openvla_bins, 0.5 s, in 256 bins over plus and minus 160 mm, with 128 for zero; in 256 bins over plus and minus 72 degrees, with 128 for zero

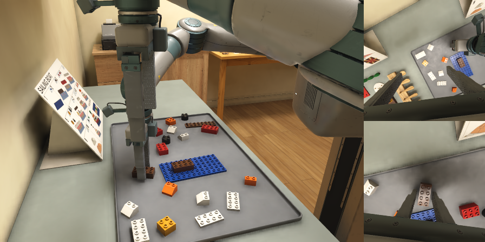R -115 147 800, 0 91 42, 11 -42 90, 43. L -69 -9 500, 0 91 42, 4 -42 91, 128. Camera 1295, 0 -91 -42

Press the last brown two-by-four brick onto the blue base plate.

131 122 126 128 127 127 0 128 128 128 128 128 128 255
